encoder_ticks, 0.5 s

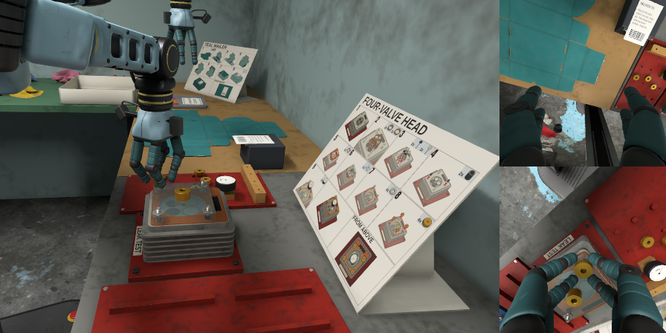R joints 18 91 -32 137 -100 79 -169, 321 -310 920, 0 0 -100, 80 60 0, 13, tips 19 -15 131, 19 15 131, -19 15 131, -19 -15 131. L joints 104 32 -90 83 -79 99 -37, 518 134 1090, 0 0 -100, 0 -100 0, 112, tips 19 66 131, 19 -66 131, -19 -66 131, -19 66 131. Torso joints 714. Base. Camera 155 -934 1213, 47 80 -38, 87 -48 7
2252,3086,1684,3610,912,2951,123,13,19,-15,131,19,15,131,-19,15,131,-19,-15,131,3227,2409,1026,2998,1146,3169,1622,112,19,66,131,19,-66,131,-19,-66,131,-19,66,131,714,0,0,2048

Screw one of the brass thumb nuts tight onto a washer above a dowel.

2251,3086,1683,3610,911,2951,268,4,19,-11,131,19,10,131,-19,10,131,-19,-11,131,3227,2409,1025,2998,1146,3169,1622,112,19,66,131,19,-66,131,-19,-66,131,-19,66,131,714,0,0,2048
